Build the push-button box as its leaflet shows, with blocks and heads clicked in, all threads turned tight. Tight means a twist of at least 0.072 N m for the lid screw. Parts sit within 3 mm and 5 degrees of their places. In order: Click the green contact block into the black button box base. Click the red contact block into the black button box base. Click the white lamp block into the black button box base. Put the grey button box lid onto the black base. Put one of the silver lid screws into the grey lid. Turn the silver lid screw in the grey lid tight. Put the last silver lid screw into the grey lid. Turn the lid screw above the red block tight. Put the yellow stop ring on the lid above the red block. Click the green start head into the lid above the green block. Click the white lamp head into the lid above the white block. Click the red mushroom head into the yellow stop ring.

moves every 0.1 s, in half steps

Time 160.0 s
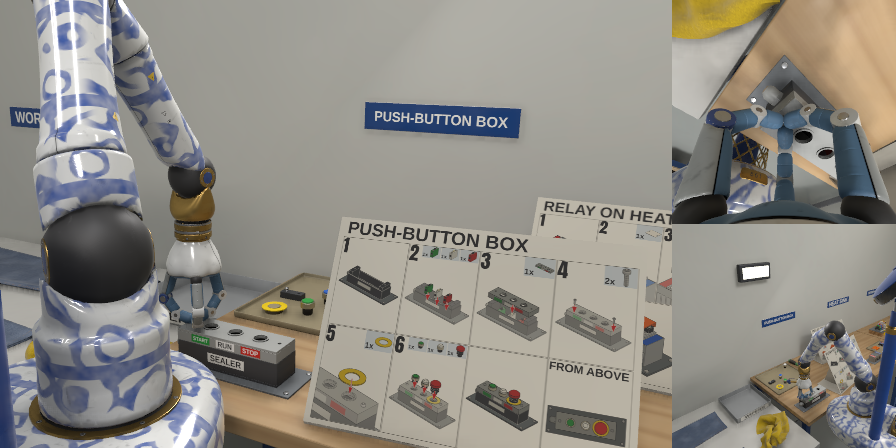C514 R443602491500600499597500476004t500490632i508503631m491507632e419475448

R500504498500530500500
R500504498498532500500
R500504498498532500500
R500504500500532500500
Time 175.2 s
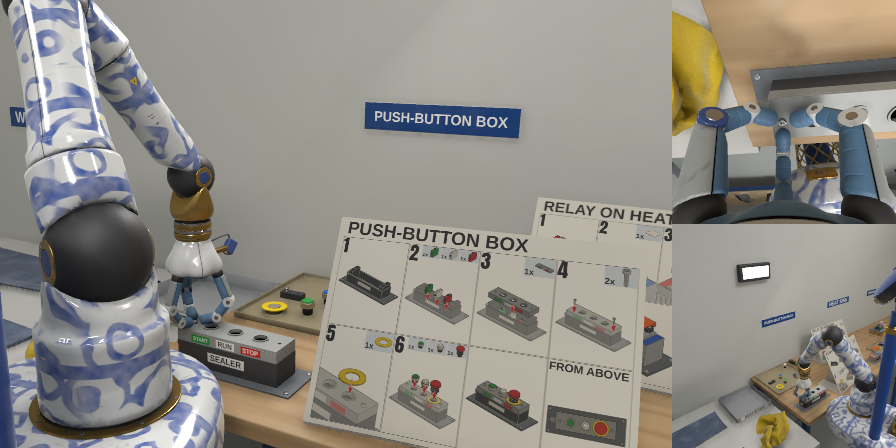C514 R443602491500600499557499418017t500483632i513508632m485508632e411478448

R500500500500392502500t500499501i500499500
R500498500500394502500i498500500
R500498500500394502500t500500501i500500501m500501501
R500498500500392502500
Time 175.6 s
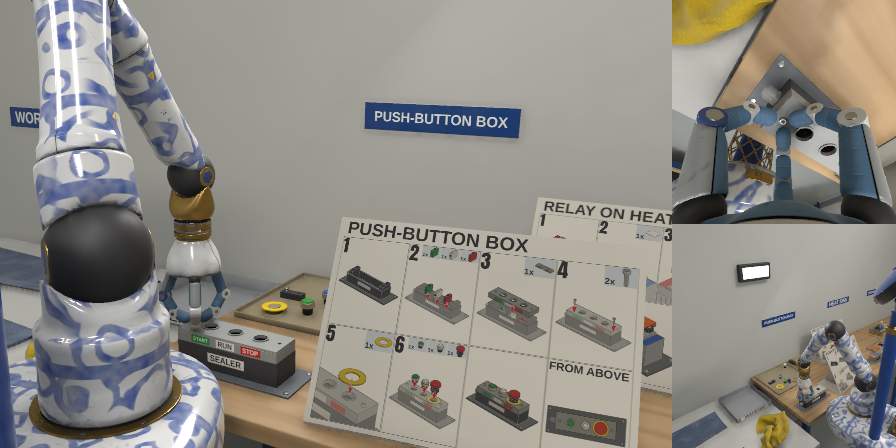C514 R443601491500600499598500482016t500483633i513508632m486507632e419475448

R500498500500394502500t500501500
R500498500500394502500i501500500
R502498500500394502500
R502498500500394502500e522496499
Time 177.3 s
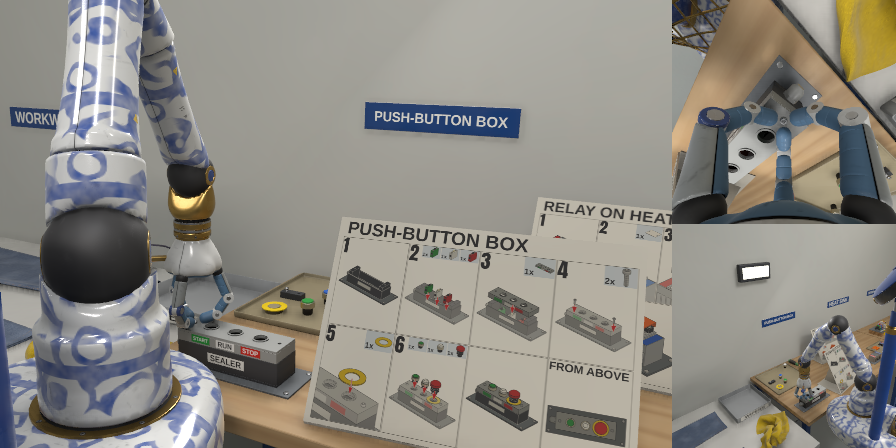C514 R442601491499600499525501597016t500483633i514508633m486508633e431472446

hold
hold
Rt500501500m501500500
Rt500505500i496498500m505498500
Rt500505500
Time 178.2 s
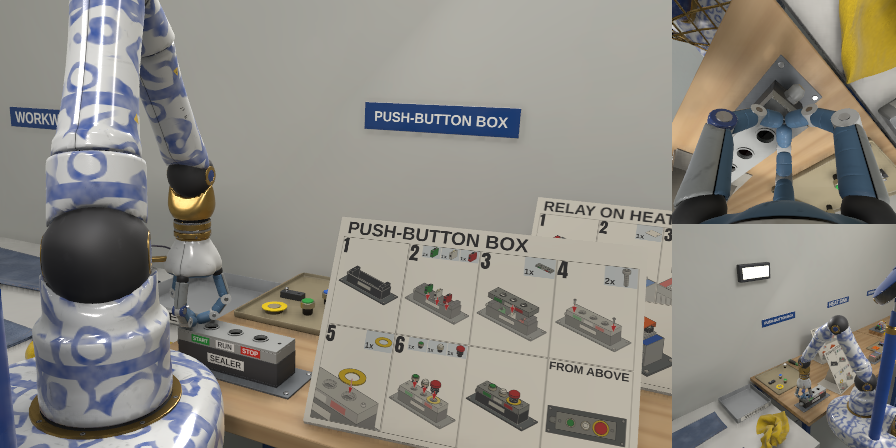C514 R443601491499600499523501597004t500490634i509505633m491505634e431472446

Rt500504497i495497496m505497496
hold
Ri496498496
hold
hold
hold
R500504498
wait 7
Rt500502499i498499499m502498499
R500502498t500500499i499500500m501500500
Rt500499500i501500500m499500500
Rt500498500i502501500m498501500
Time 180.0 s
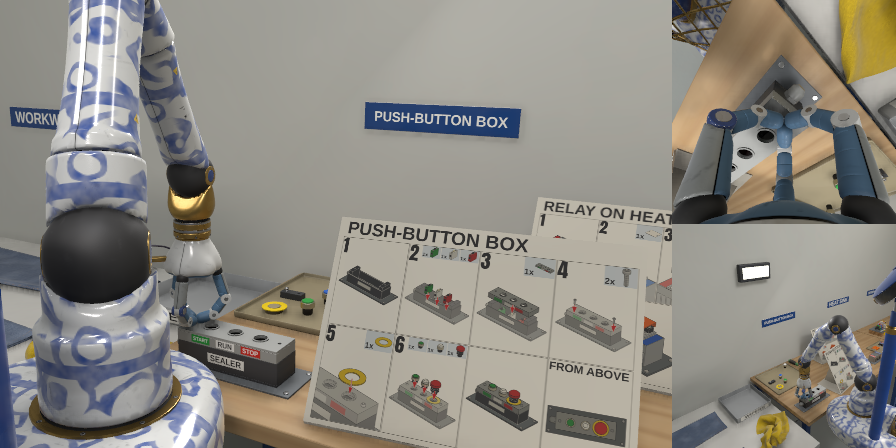C514 R442601491500600499523501597004t500490632i508505632m491506632e431472446

Rt500497500i503501500m497501500
Rt500497500i503502500m497502500
hold
Rm499501500
Rt500503500i498498500m502498500
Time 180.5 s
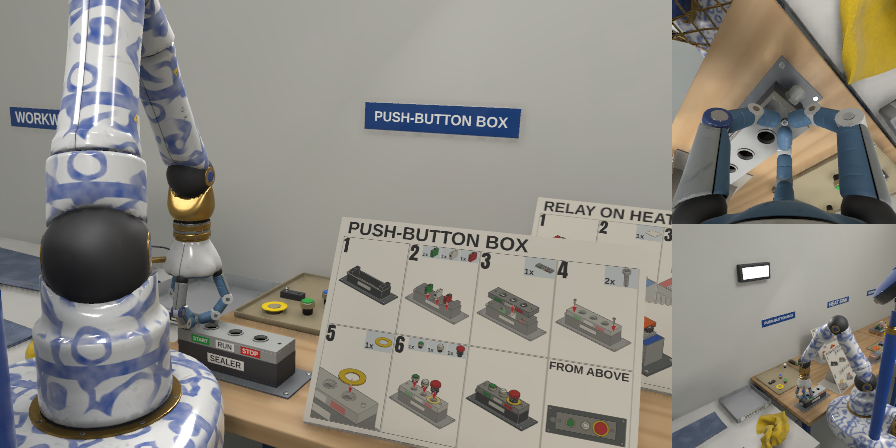C514 R442602491499600499523501597011t500487632i511507632m488508632e431472447

Rt500505500i496497500m503497500
Rm503497500
Rt500505500i496498500m504498500
Rt500501499i498499499m502499499
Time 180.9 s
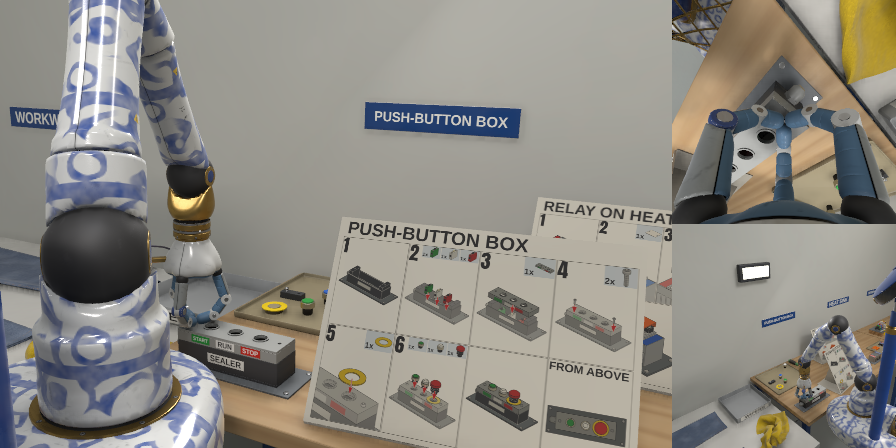C514 R442601491499600499523501597004t500491633i509505633m490506633e431472446

Rt500502497i496498496m504498496
hold
Rt500502498i496498497m504498497
hold
R502498500t500503498i495497497m505497497
Rt500504498i494497496
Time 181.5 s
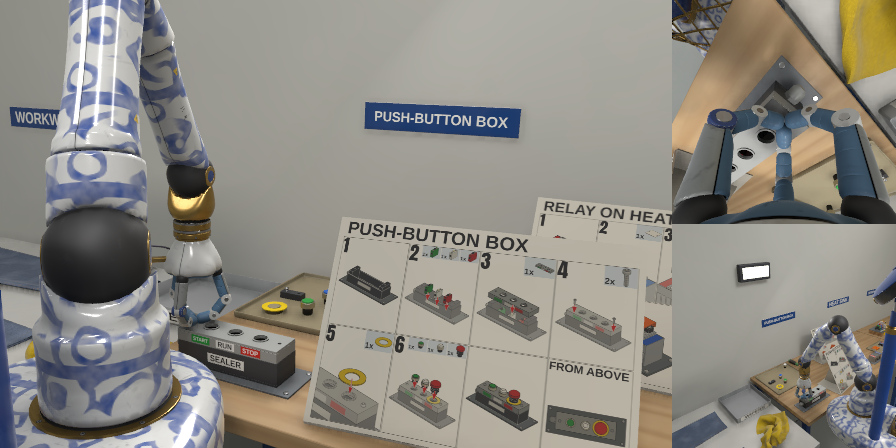C514 R442601491500600499523501597004t500491632i509505632m491505632e431472446

Rm506497496
R500500500t500505497i493496495m507496495
Ri492496494
R500500500500498500500t500506496i491495493m508495494
Rt500504497i493496495m507496495
hold
R500500500500508500500
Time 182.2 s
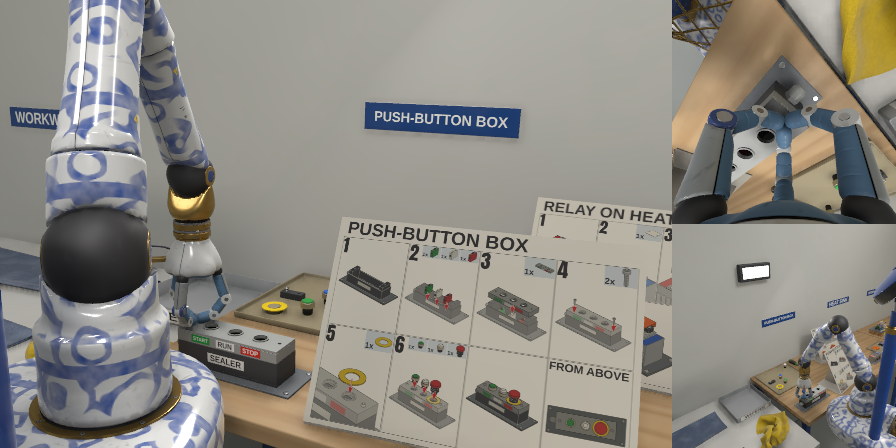C514 R442601491500600499522501598004t500491632i509505632m491505632e431472446

R500500500500520500500
R500500500500528500500
R500500500500532500500
R500500500500532500500
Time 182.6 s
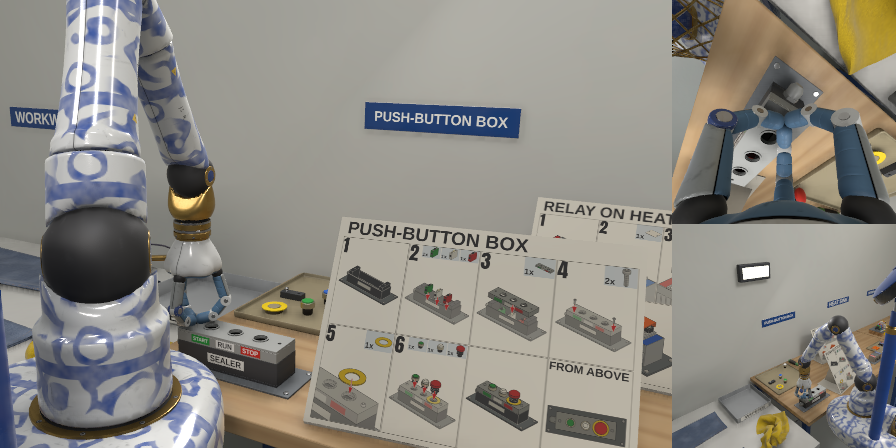C514 R442601491499600499539501592003t500491632i509504632m492506632e430472446

R500500500500532500500
R500500500500532500500
R500500500500532498500
R500500500500532498500i491498494m505495495
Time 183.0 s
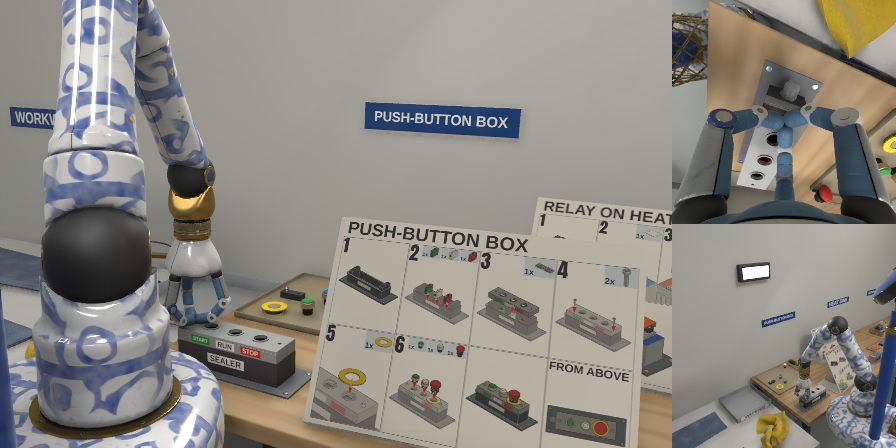C514 R442601491500600499559501581004t500491632i510503632m492506632e429472446

R500500500500532500500
R500500500500532500500
R500500500500532500500
R502500500500532500500
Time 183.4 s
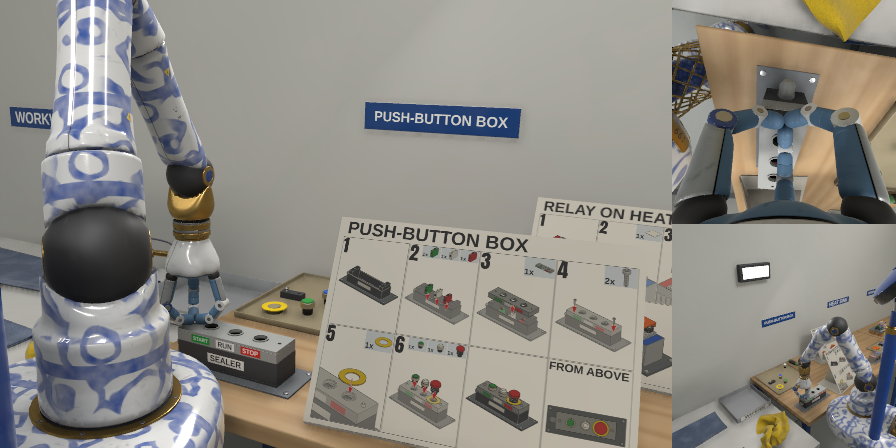C514 R442601491500600499576501565004t500491632i509504632m492506632e427473447

R502500500500532500500i491499495m505494495
R500500500500530500500
R500500500500530500500t500506496i490498494m505493495
R500500500500532500500m506493494
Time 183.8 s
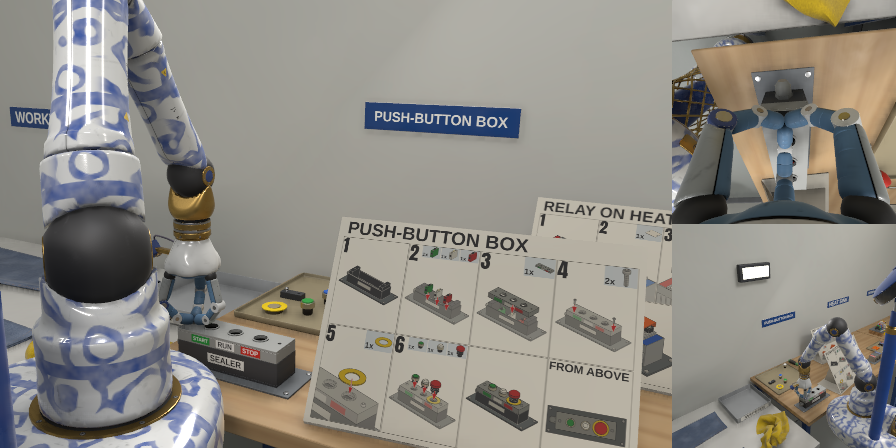C514 R442601491499600499589501546004t500491632i509504632m492506632e426473447

R502500500500532498500
R502500500500526500500
Ri490498493
hold
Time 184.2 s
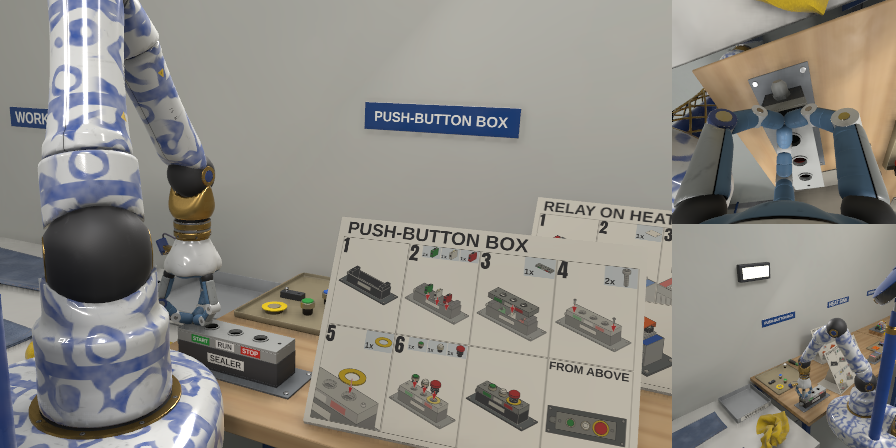C514 R442601491499600499596501530004t500491632i509504632m491505632e424473447

Rt500507495i488497492m508492493
hold
R500502498498516498500
R500502500498542498500
R500500500500562500500
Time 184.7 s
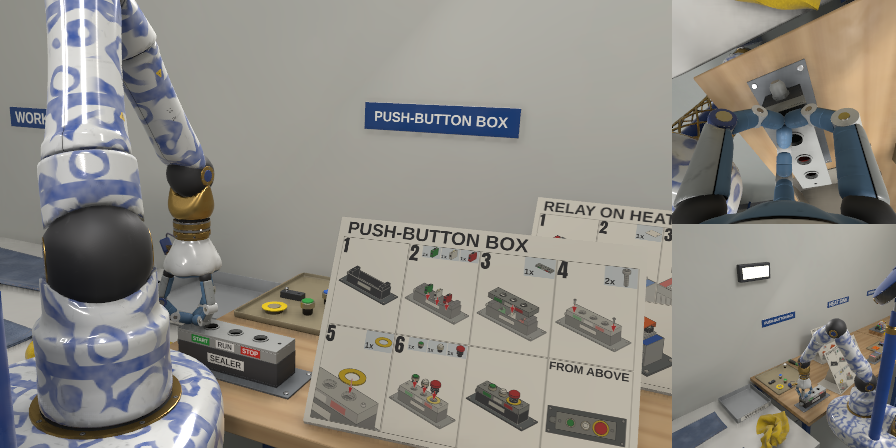C514 R442601491500600498599500517003t500491632i509504632m491505632e423474447

R500500500500570500500
R500500500500572498500
R500500500500570498500
R502500500500570500500
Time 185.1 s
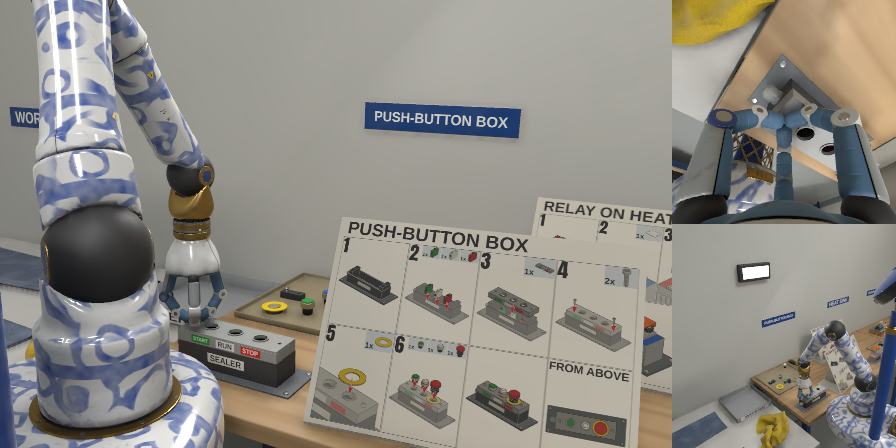C514 R442601491500600499594500466004t500491632i509504632m491505632e419475447

R502500500500572500500i489498493m506493493
R500500500500570498500i489497493m507493493
R500500500500556498500i491498494m506493494
R500500500500528500500t500505496i492499495m504494495
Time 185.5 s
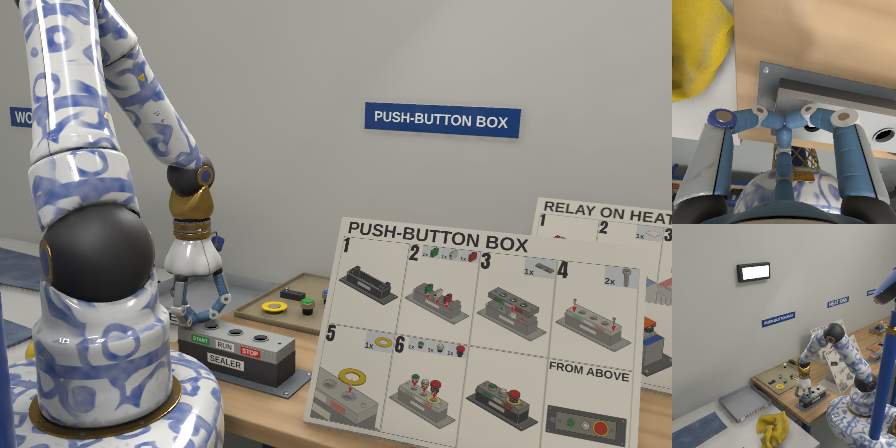C514 R443601491500600499568499427004t500491632i509504632m491505632e414477448

hold
hold
Rt500503499i496499498m503497498e534488496
Rt500500501i500499500m501500500
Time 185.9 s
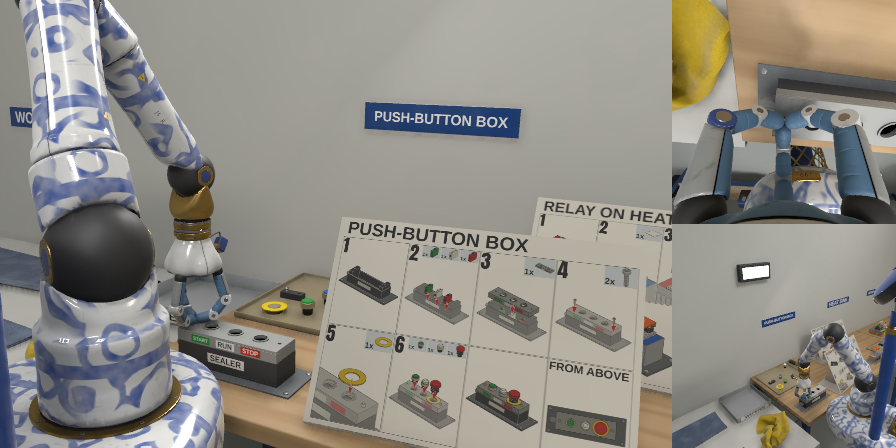C514 R442601491500600499566499425004t500491632i508505632m491504632e417476448

Rt500499500i501500500m500501500
Rt500498499i502501500m499502500
Rt500497500i503501500m498502500
Rt500497500
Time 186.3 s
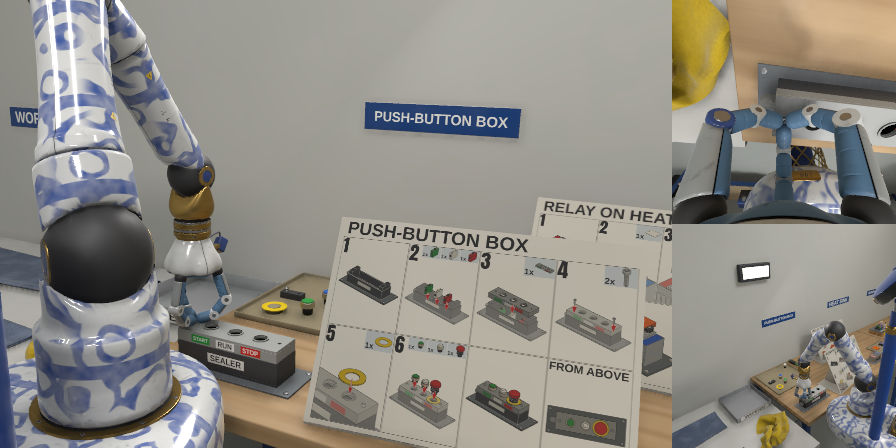C514 R443601491499600499566499425007t500489632i510506632m490506632e418475447

Ri502501500
hold
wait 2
R500500498500456500500t500498501i502501501m498501501
R500500498500412500500
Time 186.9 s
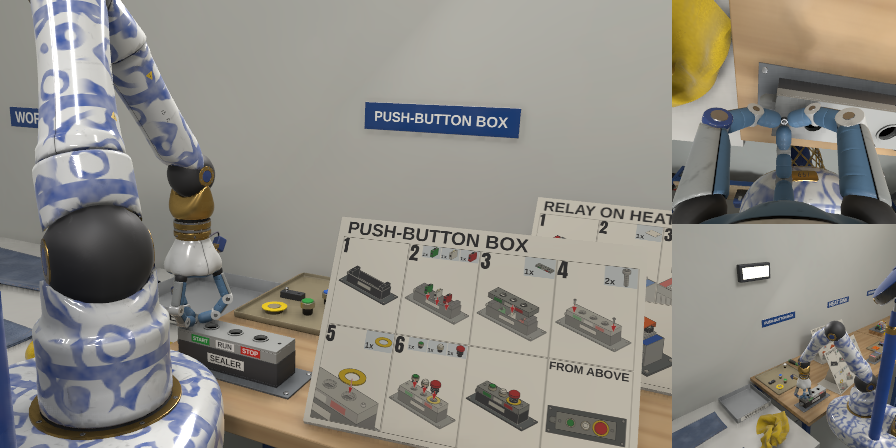C514 R442601491500600499574499433011t500487632i512507632m488506632e419475447

R502500498500392502500m499501500
R502500500500390502500t500499500
R500500500500388502500
R500500500502390502500
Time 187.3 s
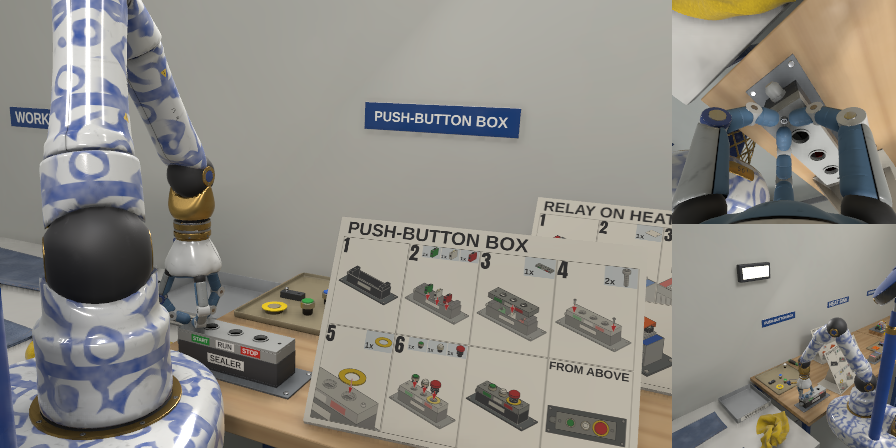C514 R443601491500600498600500506014t500485633i513507633m487507632e426473447

R500500500502390502500
R502500500500390500500
R500500500500390500500
R500500500500396502500
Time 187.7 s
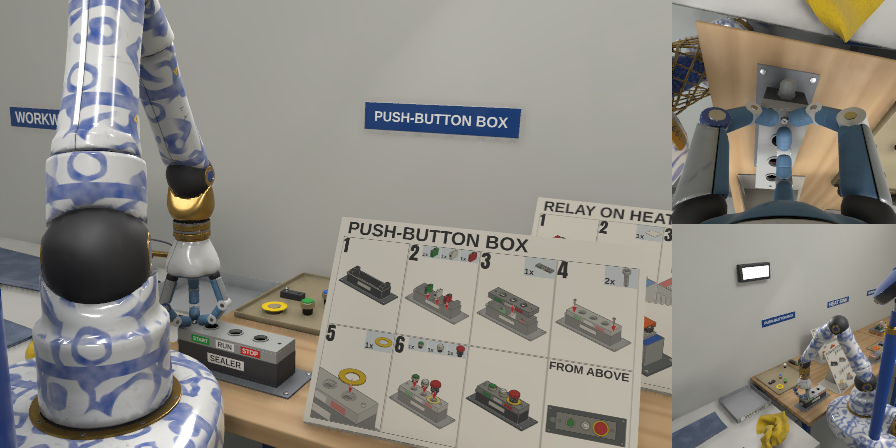C514 R443601491500600499565501576014t500485633i513507633m487507632e432472446

R500502500500432502500
R500502500500470500500
R500504498500492500500
R500504498500496500500
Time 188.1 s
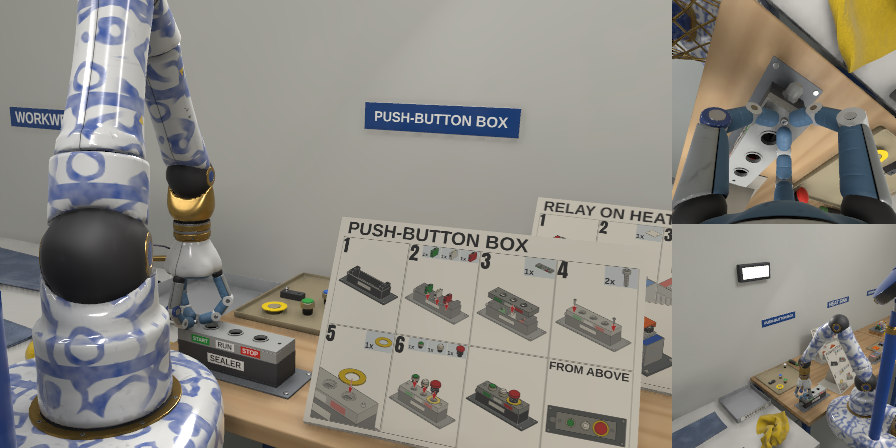C514 R443602491500600499538501593014t500485632i513508632m487507632e435472446

R500506500500496500500
hold
Rm499501501
R502506498498500500500
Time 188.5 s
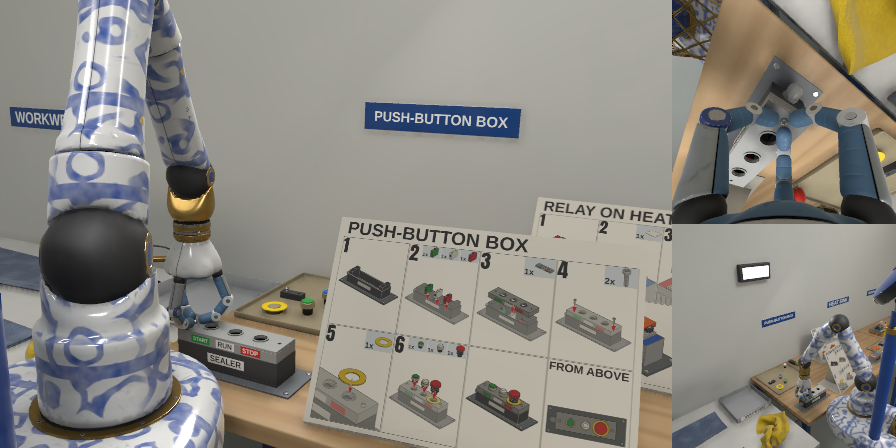C514 R443602491500600500536501593013t500485632i512508632m487507632e435472446

hold
Rt500499501
Rt500502501i499499501m501499501
R500506500t500504501i497498501m503498501
hold
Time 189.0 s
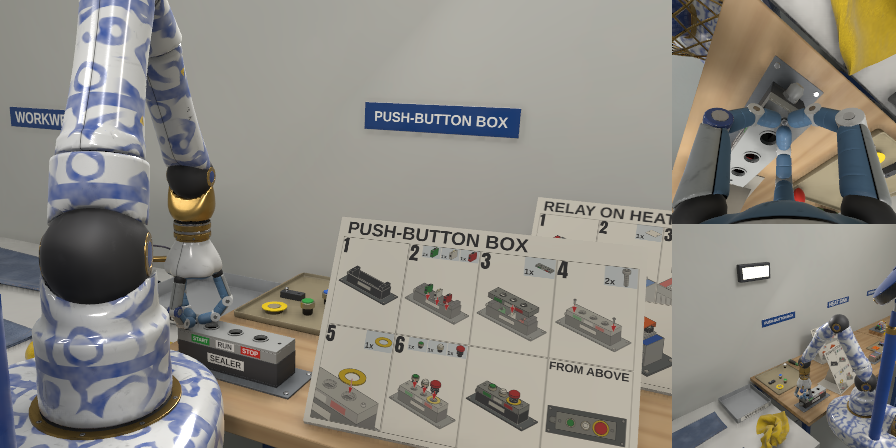C514 R443602491500600499535501594008t500488632i511506632m489506632e435472446

Rt500504501i497498501m504498501
Rt500504501i497498501m504498501
Rt500499500i500499500m500501500
Rt500502498i496498497m504498497
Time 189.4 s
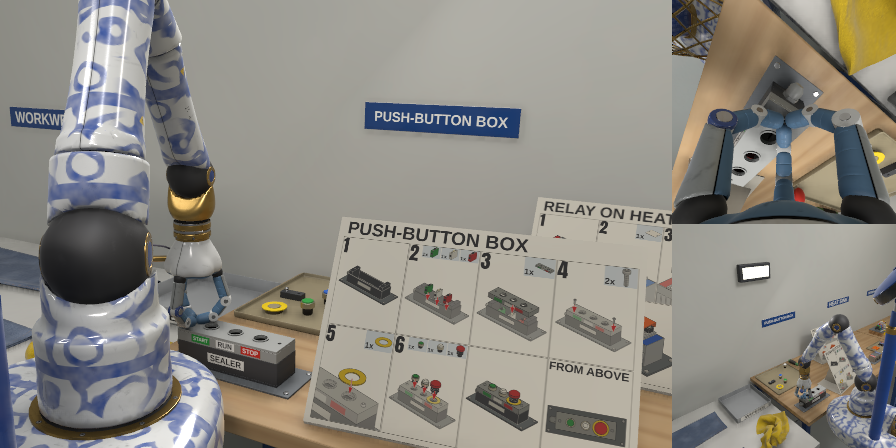C514 R443602491500600499535501594005t500490632i509505632m491505632e435472446

hold
Rt500502499i497498498m503498498
hold
hold
R500504498
hold
R500502498
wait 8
R500502498500510500500
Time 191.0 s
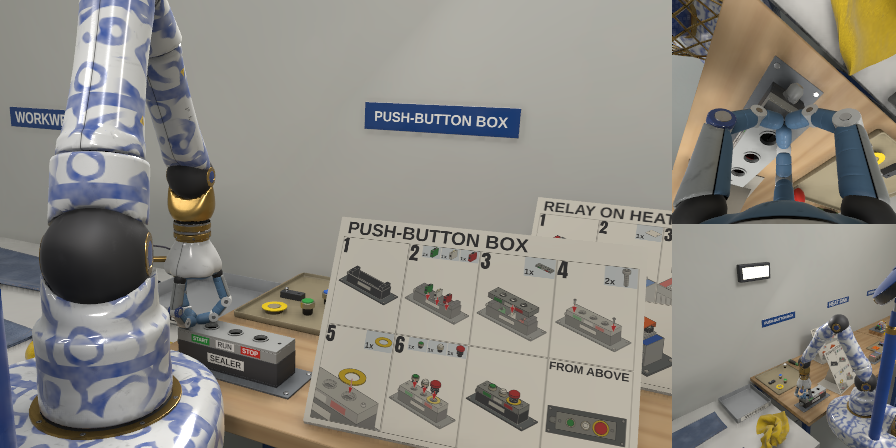C514 R443602491500600499535501594004t500490631i509505631m491505631e435472446

R500502498500516500500
R500502498500520500500
R500502498500522500500
R500502498500522500500
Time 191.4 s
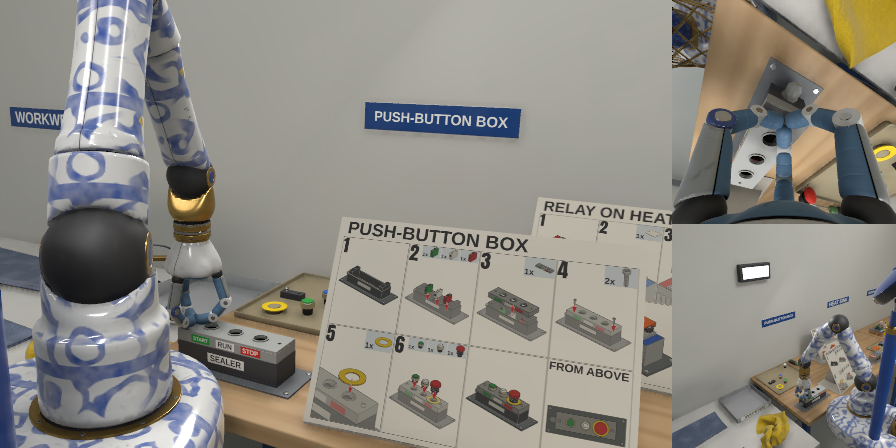C514 R443602491500600499546501589004t500490631i509505631m491505631e434472446

R500502498500520500500
R500502498500520500500
R500502498500522500500
R500502500498522500500
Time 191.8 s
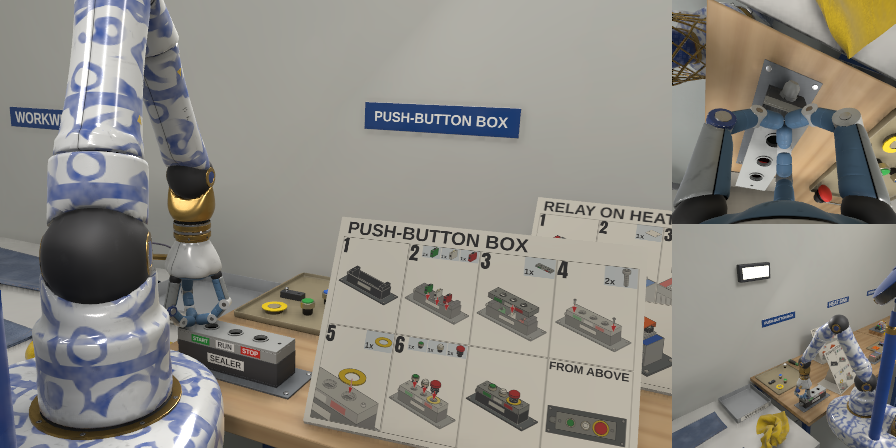C514 R443602491500600500558501581004t500491631i510505632m492505631e433472446

R500502500498520500500
Ri495500498
R500502498500506500500
hold
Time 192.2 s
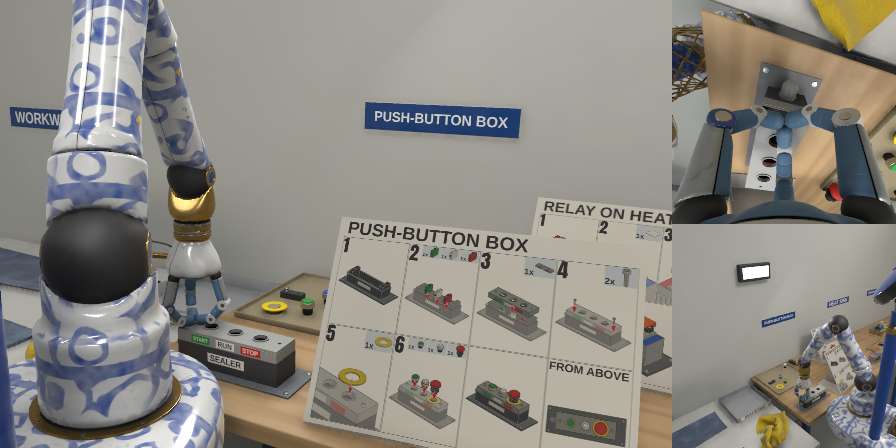C514 R443602491499600499565501576004t500491631i509505632m492505631e433472447

hold
R500502498500506500500m502497498
R500502496500510500500
R498502494500510500500
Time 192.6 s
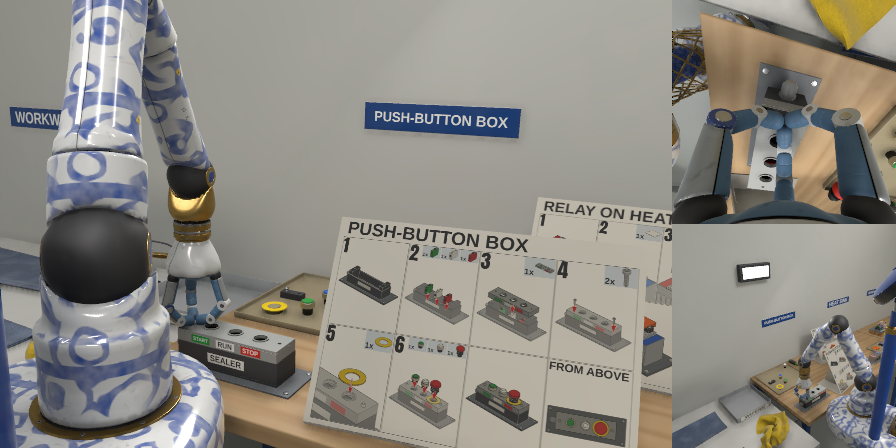C514 R442602491499600499567501574004t500491631i510505632m491505631e432472446

R498502494500510500500
R500502494500512500500m503496498
R500504494498512500500i494499497
R500504496498512500500i493499496m505496497
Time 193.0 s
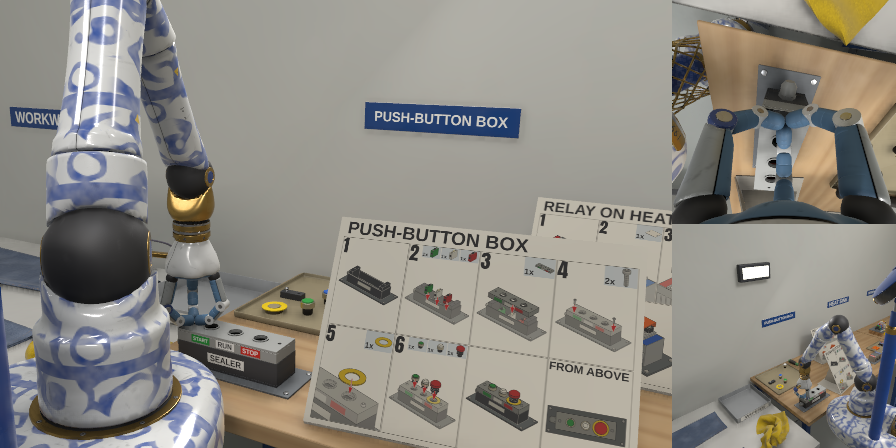C514 R442602491499600499572501570004t500492631i510505632m491505631e432472446

R500504496500512500500t500502499i494497496
R500504496500512500500m506497496
R500502494498510500500t500503498i493496496m506496496
R500502496498510500500i492496495m507496495
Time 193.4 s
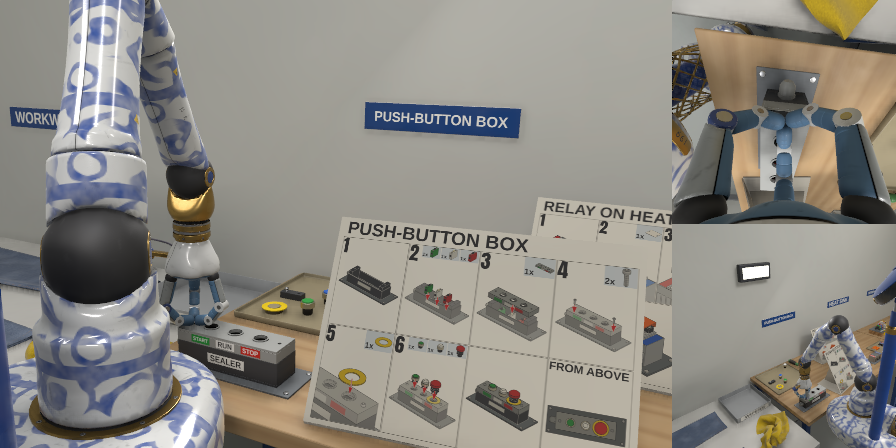C514 R442602491499600499576501564004t500492631i510505632m491505631e431472446

R500504496500512500500i491496494
R500504496500512500500t500504497i490496493m508495494
R500502496500512500500i489495493m508494494
R500502496498512500500t500505496m509494493
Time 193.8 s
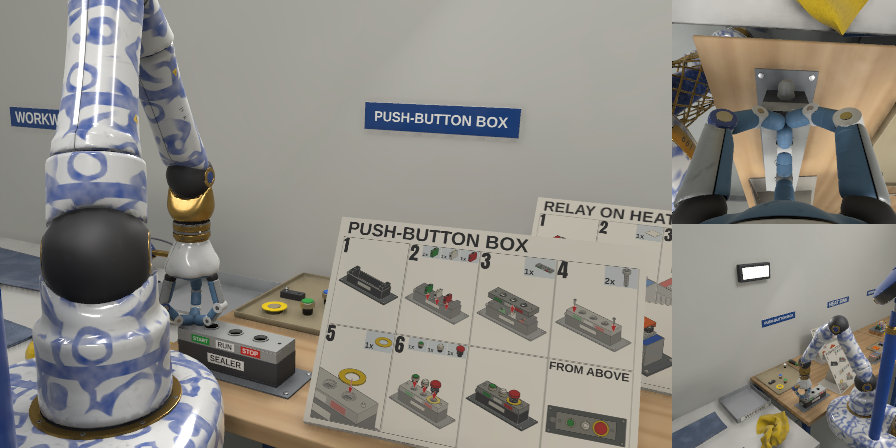C514 R442602491499600500581501559004t500492631i510505632m492506631e431472446

R500502496498510500500i488495492m509493493
Rt500506496i487495491m510493492
R500504496500504500500t500507495i486494490m510492491
hold
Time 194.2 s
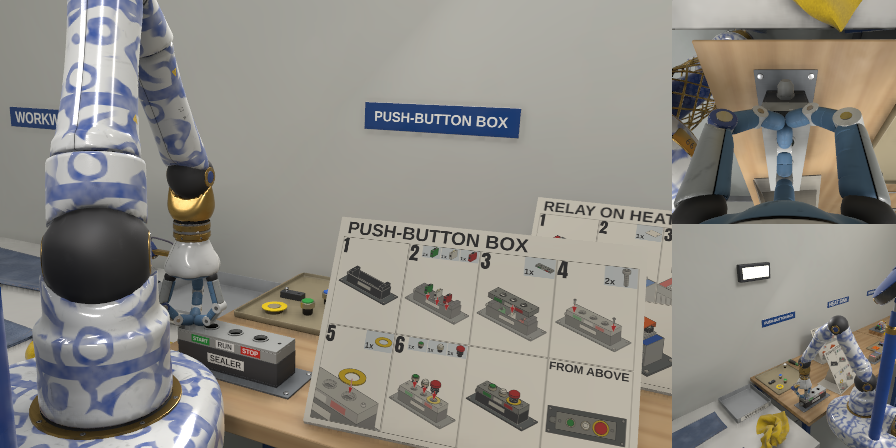C514 R442602491499600499583501556004t500492631i511505632m492506631e431472446

Ri485494489m512491490
Rt500508494i484494488m512491489
R500504496500506500500
R500504496500510500500t500509493i483493487m513490488
R500504496498510498500
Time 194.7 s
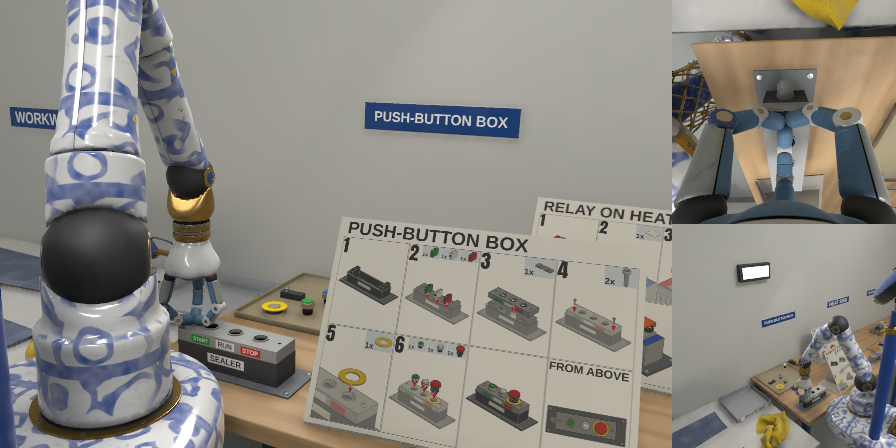C514 R442602491499600500585501553004t500492631i511505632m492506631e431472446

R500504496498510498500t500510493i481492486m514489487
R500504496500512500500
R500504496500512500500t500511491i480492484m515489485
R500504496498512500500
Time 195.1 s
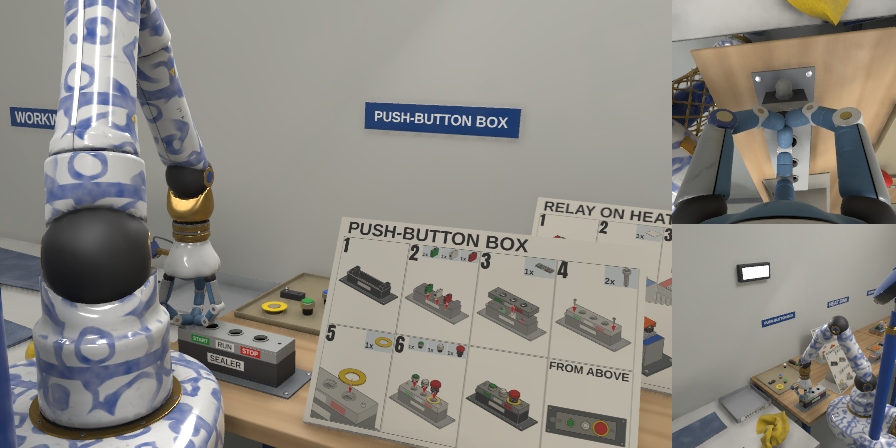C514 R442602491500600500588500547004t500492631i511504632m492506631e430472446

R500504496498512500500i479492482m516488484
R500504496500512500500t500512491i478491482
R500504496500512500500t500513490i477491481m517487483
R500504496498512500500
